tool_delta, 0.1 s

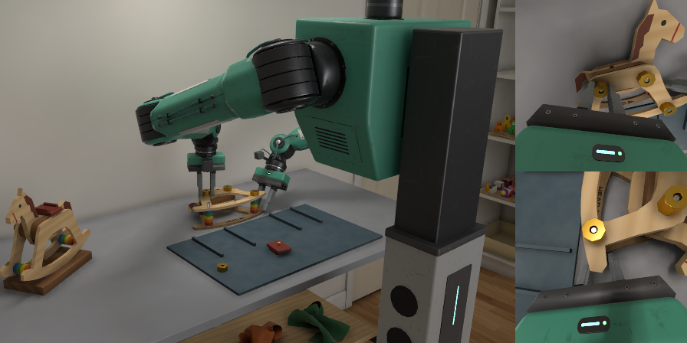R 23 655 1670, -32 83 -45, -82 -1 58, 27. L -149 593 1634, 0 100 0, 98 0 22, 25. Base. Camera 673, 1 31 95, 100 -2 0

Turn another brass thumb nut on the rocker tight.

R500500500 L500500500500500501491 B500500500
